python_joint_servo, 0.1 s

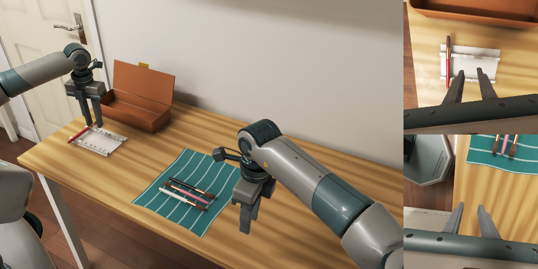R joints 99 19 -88 104 -81 93 -25, 543 -10 113, 0 0 -100, 94 35 0, 36. L joints -30 90 40 96 91 -99 -138, 441 666 85, 0 -1 -100, 58 -81 1, 32. Torso joints 549. Base. Camera 140 -330 778, 49 61 -61, 78 -63 -1
right.servo_j([1.727, 0.325, -1.530, 1.809, -1.406, 1.620, -0.434])
right.gripper.move(0.036)
left.servo_j([-0.532, 1.573, 0.698, 1.669, 1.597, -1.728, -2.417])
left.gripper.move(0.032)
torso.move(0.549)
base.move(0.000, 0.000, 0.000)

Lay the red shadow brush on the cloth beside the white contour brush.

left.servo_j([-0.489, 1.525, 0.720, 1.560, 1.528, -1.795, -2.753])
